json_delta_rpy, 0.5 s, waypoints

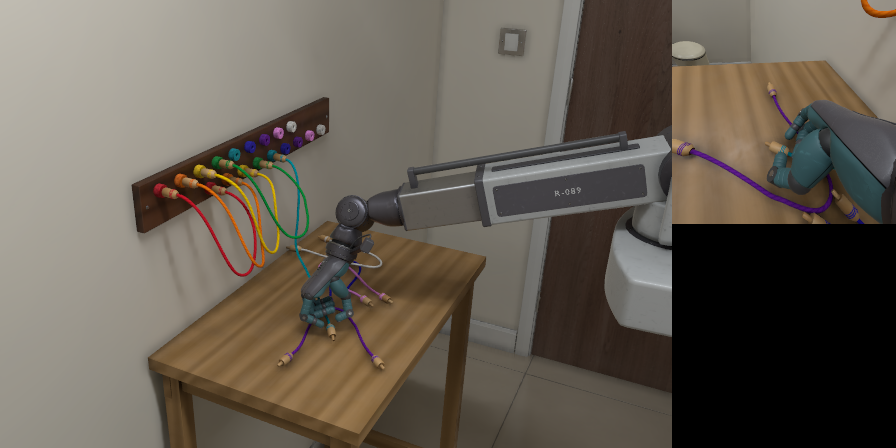R 629 211 19, -35 15 -92, 73 66 -18, 8, tips 18 28 104, 18 67 105, 6 36 87, -8 31 78, -18 32 70. Base. Camera 149 1295 784, 36 -83 -42, -91 -40 1

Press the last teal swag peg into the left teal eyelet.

{"arm": {"position": {"x": -0.3, "y": 0.1, "z": -25.0}, "rotation": {"roll": 0.1, "pitch": -0.1, "yaw": -0.3}, "grip": 0.01, "thumb": {"thumb_x": 0.1, "thumb_y": 4.9, "thumb_z": 0.0}, "index": {"index_x": 0.8, "index_y": -4.9, "index_z": -0.5}, "middle": {"middle_x": 0.0, "middle_y": 0.1, "middle_z": 0.2}, "ring": {"ring_x": 0.0, "ring_y": 0.0, "ring_z": -0.1}, "little": {"little_x": 0.2, "little_y": 0.1, "little_z": 0.3}}}
